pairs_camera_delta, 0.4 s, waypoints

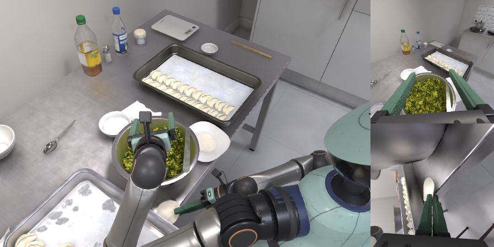R -20 280 992, -87 39 29, 47 55 69, 2. L -82 -9 807, -5 -45 89, 98 -18 -3, 80. Camera 1687, 3 -66 -75

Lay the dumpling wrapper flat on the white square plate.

R: position x=+4 y=-14 z=-15 rotation rx=+0.4 ry=+0.0 rz=-0.1 grip=+1 | L: position x=+0 y=+0 z=+0
